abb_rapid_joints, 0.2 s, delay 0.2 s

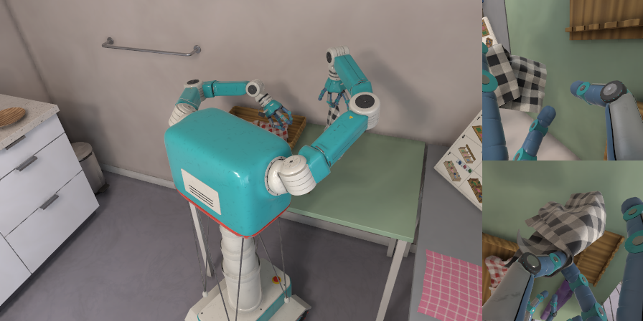R joints 103 33 -68 67 100 -101 -118, 531 -86 306, 4 1 -100, -99 9 -4, 0, tips 0 -4 122, 76 0 122, 0 6 121, -75 0 122. L joints 62 59 -53 115 98 -52 34, 436 90 186, 10 -72 -68, -86 28 -43, 26, tips 0 20 123, 92 0 112, 0 -20 123, -93 0 111. Torso joints 422. Base. Camera -613 -785 1095, 51 59 -62, 70 -71 -9
T_ROB_R: MoveAbsJ [103.5,33.2,-68.1,66.7,99.6,-101.2,-117.8], vmax, fine, tool0;
T_ROB_R: g_MoveTo 0.0;
T_ROB_R: Set_thumb [0.0,-4.4,122.3];
T_ROB_R: Set_index [75.6,0.0,121.8];
T_ROB_R: Set_middle [0.0,6.3,120.6];
T_ROB_R: Set_ring [-75.3,0.0,122.2];
T_ROB_L: MoveAbsJ [61.8,59.4,-53.4,115.4,98.2,-52.2,33.7], vmax, fine, tool0;
T_ROB_L: g_MoveTo 26.0;
T_ROB_L: Set_thumb [0.0,19.8,123.1];
T_ROB_L: Set_index [92.0,0.0,112.2];
T_ROB_L: Set_middle [0.0,-19.6,122.8];
T_ROB_L: Set_ring [-93.0,0.0,111.4];
Set_torso [421.6];
Set_base [0.0,0.0,0.0];

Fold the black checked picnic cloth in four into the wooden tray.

T_ROB_R: MoveAbsJ [104.7,32.1,-70.0,63.8,100.4,-99.6,-111.3], vmax, fine, tool0;
T_ROB_R: Set_thumb [0.0,12.2,110.6];
T_ROB_R: Set_index [75.0,0.0,121.4];
T_ROB_R: Set_middle [0.0,-13.7,106.6];
T_ROB_R: Set_ring [-75.2,0.0,122.3];
T_ROB_L: MoveAbsJ [63.2,60.3,-54.2,116.9,95.4,-53.7,33.0], vmax, fine, tool0;
T_ROB_L: g_MoveTo 26.2;
T_ROB_L: Set_thumb [0.0,19.9,123.1];
T_ROB_L: Set_index [95.9,0.0,108.3];
T_ROB_L: Set_middle [0.0,-20.0,123.0];
T_ROB_L: Set_ring [-94.8,0.0,109.5];
